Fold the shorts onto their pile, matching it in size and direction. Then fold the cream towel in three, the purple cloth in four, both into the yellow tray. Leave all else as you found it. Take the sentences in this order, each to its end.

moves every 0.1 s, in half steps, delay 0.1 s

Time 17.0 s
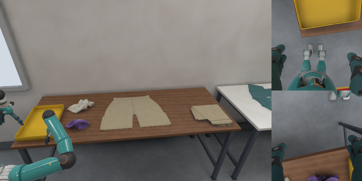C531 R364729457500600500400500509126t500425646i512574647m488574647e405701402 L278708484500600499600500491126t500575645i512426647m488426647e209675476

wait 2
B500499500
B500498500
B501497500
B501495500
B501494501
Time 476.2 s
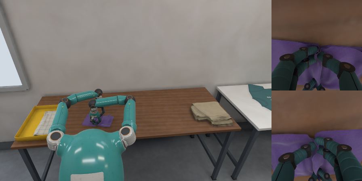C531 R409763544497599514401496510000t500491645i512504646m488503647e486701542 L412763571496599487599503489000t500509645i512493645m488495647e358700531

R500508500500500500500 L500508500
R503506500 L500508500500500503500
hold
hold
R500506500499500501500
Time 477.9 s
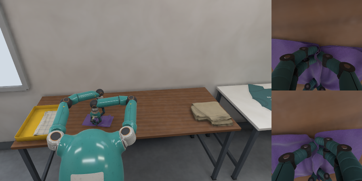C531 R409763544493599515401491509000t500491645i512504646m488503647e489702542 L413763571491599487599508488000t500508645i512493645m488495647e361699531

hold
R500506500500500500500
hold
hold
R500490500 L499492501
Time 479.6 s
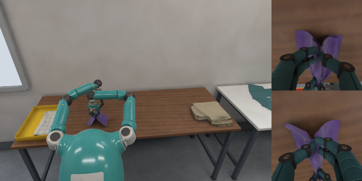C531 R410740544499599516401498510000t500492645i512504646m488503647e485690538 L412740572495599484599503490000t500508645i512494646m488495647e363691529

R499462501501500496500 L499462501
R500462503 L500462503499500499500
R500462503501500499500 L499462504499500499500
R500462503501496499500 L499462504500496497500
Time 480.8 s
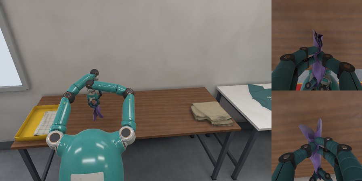C531 R411717546500599517400500500000t500492645i512504646m488503647e483680534 L411717574500599483600500501000t500508645i512494646m488495647e371682525

hold
hold
hold
hold
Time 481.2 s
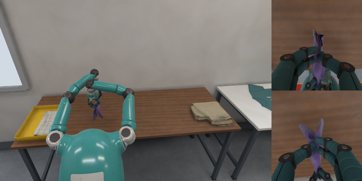C531 R411717546500599517400500500000t500492645i512504646m488503647e483680534 L411717574500599483600500501000t500508645i512494646m488495647e371682525

hold
hold
hold
hold
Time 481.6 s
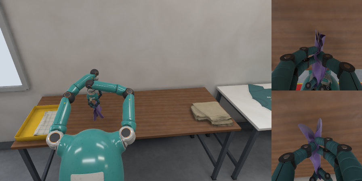C531 R411717546500598517400500500000t500492645i512504646m488503647e483680534 L411717574500599483600500500000t500508645i512494646m488495647e371682525

hold
hold
hold
hold
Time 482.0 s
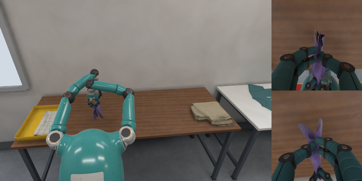C531 R411717546500599517400500500000t500492645i512504646m488503647e483680534 L411718574500599483600500500000t500508645i512494646m488495647e371682525

hold
hold
hold
hold
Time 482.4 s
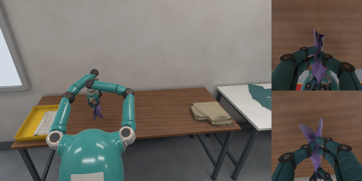C531 R411717546500599517400500500000t500492645i512504646m488503647e483680534 L411718574500599483600500500000t500508645i512494646m488495647e371682525

hold
hold
hold
hold
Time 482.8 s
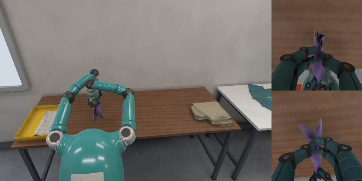C531 R411717546500599517400500500000t500492645i512504646m488503647e483680534 L411717574500599483600500501000t500508645i512494646m488495647e371682525

hold
hold
hold
hold
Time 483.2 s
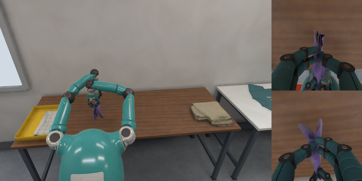C531 R411717546500598517400500500000t500492645i512504646m488503647e483680534 L411717574500599483600500501000t500508645i512494646m488495647e371682525

hold
hold
hold
hold
hold
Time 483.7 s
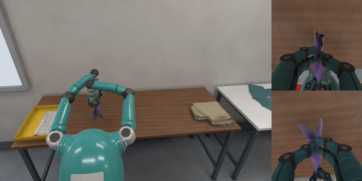C531 R411717546500599517400500500000t500492645i512504646m488503647e483680534 L411717574500599483600500501000t500508645i512494646m488495647e371682525

hold
R507496501500490497500 L496496499499488499500
R513492501500480497500e513496498 L491492498500478497500
R516490501500476497500e518496498 L489490498501474496500
R516488501501474496500e515496498 L489488498501474496500
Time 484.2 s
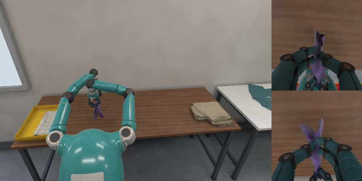C531 R412717546500599517400501492000t500492645i512504646m488503647e484679534 L410717574502598483600499509000t500508645i512494645m488495647e369682525

R514490502501474496500 L490490496501474496500
R514492502501476496500 L488490495501474496500
R514492502501476496500 L488492495501474496500
R513492501501476496500e517490494 L491492495501474496500
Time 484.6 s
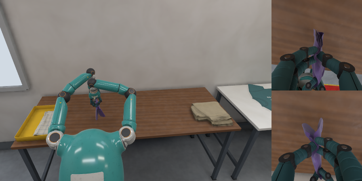C531 R415715546500598518404504474000t500492645i512504646m488503647e487679534 L407714573508598485596496528000t500508645i512494645m488495647e362680524

R513492501501476496500e519482488 L491492495501474496500
R513492501503476497500e518488492 L491492495501476496500e473488488
R513494501503476497500e514496497 L493494493501476496500
R513494504503478497500 L493494493504474496500
